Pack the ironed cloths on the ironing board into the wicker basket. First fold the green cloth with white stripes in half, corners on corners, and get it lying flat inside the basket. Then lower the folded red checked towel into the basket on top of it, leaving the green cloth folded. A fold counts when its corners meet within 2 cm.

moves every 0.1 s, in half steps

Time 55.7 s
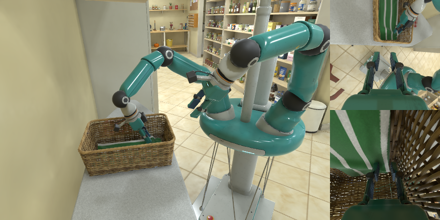C526 R476627445539591514483492598030e499541482 L522569397453582533488457590028e614518410

R500504497
R502504496501500502487
R502504496
R502504496500500500491
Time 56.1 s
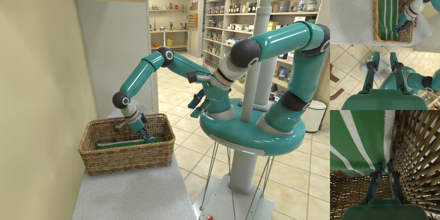C526 R477628444539591514483492598017e499541481 L522569397453582533488457590028e614518410

R503504495500500500500
R503504495502500499494
R503504495
R502504496
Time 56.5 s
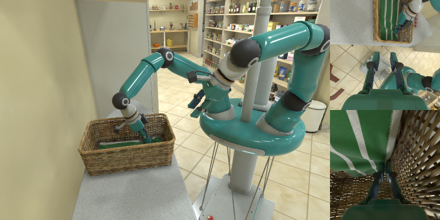C526 R477628442539591515483492598004e499542480 L523569397453582533488457590028e614518410

hold
R502506499
hold
hold
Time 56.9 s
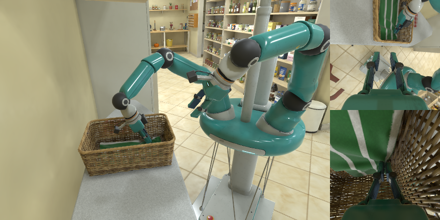C526 R477628442539591515483491598004e499542479 L523569397453582533488457590028e614518410

hold
hold
hold
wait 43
R500502497497500500500
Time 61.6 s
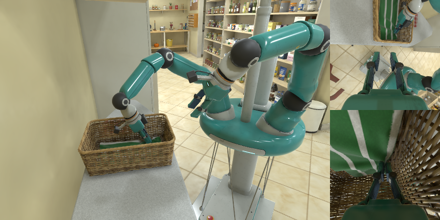C526 R477628442539591515483491598004e499542479 L523569397453582533488457590028e614518410

R500496494494500500500
R500484487489504499500
R499472480483508499500
R496462471480510496500
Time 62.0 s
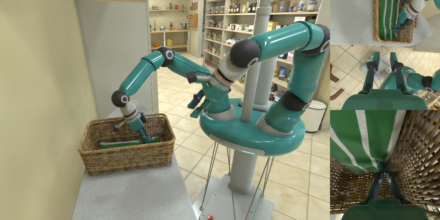C526 R477625439540591506486499599004e500540481 L522569397453582533488457590028e614518410

R494458466480512496500
R493460461480514496500
R492460460479514494500
R490460464479514494500
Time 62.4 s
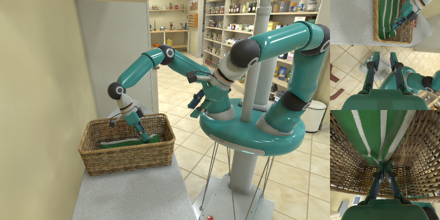C526 R475616430543590489496514599004e500539482 L522569397453582533488457590028e614518410

R490462467480512496500
R492470472483510496500
R494480481489508496500
R496488490493504498500
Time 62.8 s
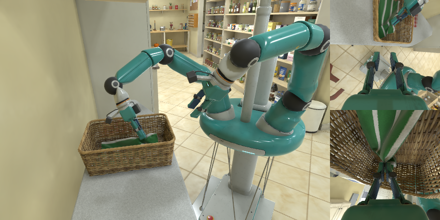C526 R473610424544586475504526596004e500539483 L522569397453582533488457590028e614518410

hold
hold
hold
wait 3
R501490502500504500500
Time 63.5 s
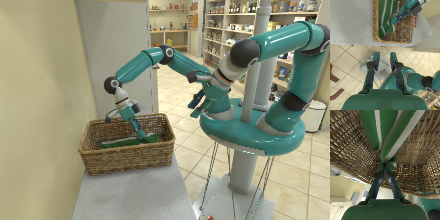C526 R473610424544586474505527596004e500539483 L522569397453582533488457590028e614518410

R502480499498508501500
R503468495497512503500
R505460490498516501500
R504456483500522500500
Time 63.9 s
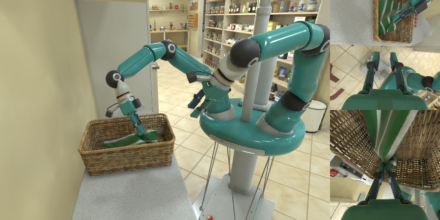C526 R473603422540586468515528595004e502534486 L522569397453582533488457590028e614518410

R503458479502526499500
R504464478502528496500
R503468476502526496500
R503476482500520497500
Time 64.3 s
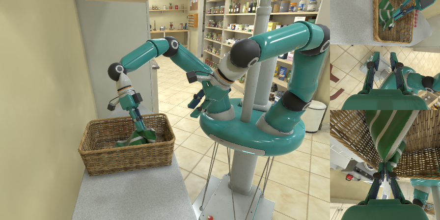C526 R474595417535585462534526590003e505531486 L522569397453582533488457590028e614518410

R502484487500512497500
hold
R500496500500502500500
hold
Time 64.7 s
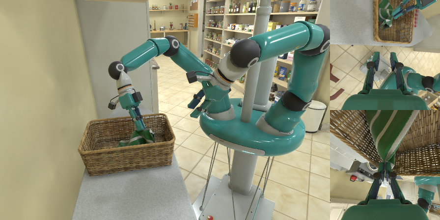C526 R474594415534585461538526589003e506530486 L522569397453582533488457590028e614518410

R501496502
hold
hold
hold
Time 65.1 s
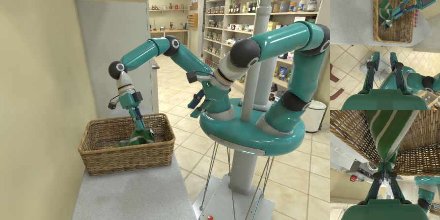C526 R474594415534585461538526589003e506530486 L522569397453582533488457590028e614518410

hold
hold
hold
hold
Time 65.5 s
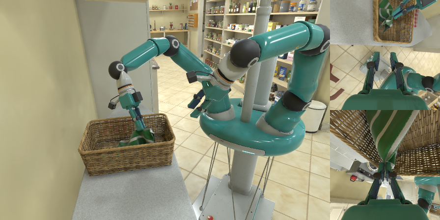C526 R474594415534585461538526589003e506530486 L522569397453582533488457590028e614518410

hold
hold
hold
hold
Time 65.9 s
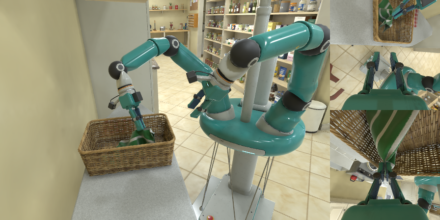C526 R474594415534585461538526589003e506530486 L522569397453582533488457590028e614518410

hold
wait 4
R501498502501500502500 L497500503498502504500
R501496502504502502500 L490504504497506508503
R501494502507504505500 L481508503495512512500
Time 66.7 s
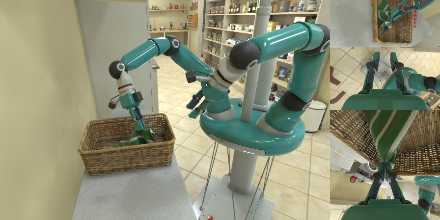C526 R474594416533586462538524589003e506530486 L521570398450580533493459591031e614518410

R498496501510504505500 L474514504493516519504
R498496501511504506500 L468516506491520523500
R501496502511504506500 L466516506491520523500
R501492502511506506500 L466518506491520523500
